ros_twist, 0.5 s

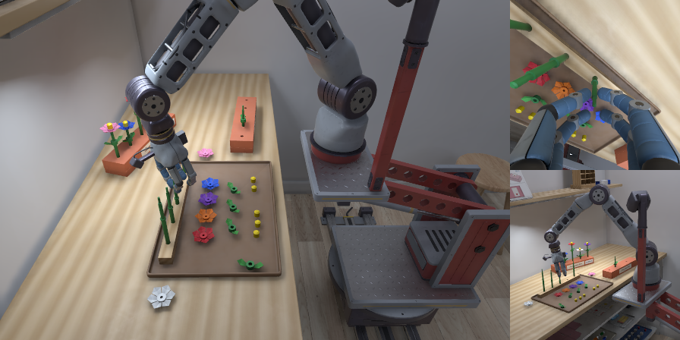R 757 234 93, -13 -11 -98, 66 -75 0, 8, tips 18 -12 146, 18 12 147, -18 14 146, -18 -15 146. Base. Camera 576 927 658, -1 -80 -60, -100 1 1

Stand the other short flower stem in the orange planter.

twist: {linear: {x: 0.000, y: 0.000, z: 0.018}, angular: {x: 0.00, y: 0.00, z: 0.00}}
gripper: {position: 0.006}
thumb: {thumb_x: 0.000, thumb_y: -0.003, thumb_z: 0.000}
index: {index_x: 0.000, index_y: 0.001, index_z: -0.002}
middle: {middle_x: 0.000, middle_y: -0.011, middle_z: 0.000}
ring: {ring_x: 0.000, ring_y: 0.010, ring_z: 0.000}
cmd_vel: {linear: {x: 0.000, y: 0.000}, angular: {z: 0.000}}
